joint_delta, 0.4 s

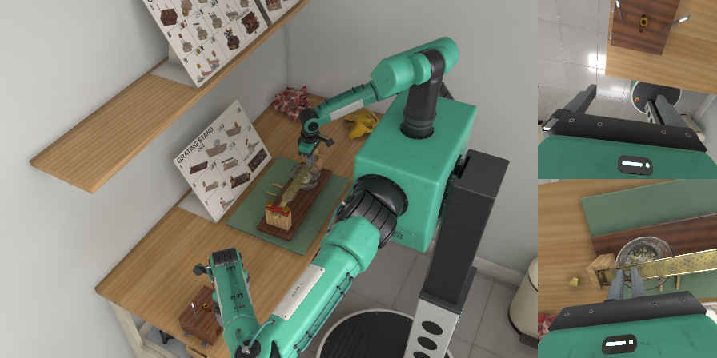R joints 50 56 -77 101 64 -74 -137, 516 -326 113, 0 0 -100, -6 100 0, 14. L joints 31 82 -58 126 68 -74 46, 378 406 201, -1 0 -100, 1 -100 0, 110. Torso joints 841. Base. Camera -179 1010 1483, 40 -60 -69, -86 -51 -6

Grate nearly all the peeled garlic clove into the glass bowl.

R501490498505494492514498 L500500500500501500500500 B500500500
